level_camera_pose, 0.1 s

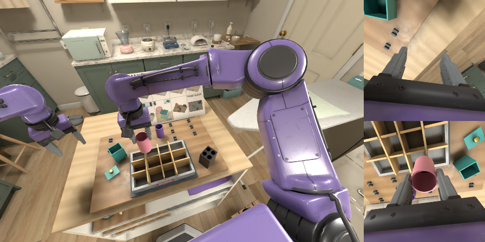R -152 402 307, 1 100 0, -96 1 -30, 48. L -415 420 279, 0 100 0, -72 0 -70, 66. Base. Camera 586, 0 71 70, 100 0 0
R462601327501600500404501470048 L396605320500600500428500430066 B500500500

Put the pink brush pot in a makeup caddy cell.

R453603323500600500404500470038
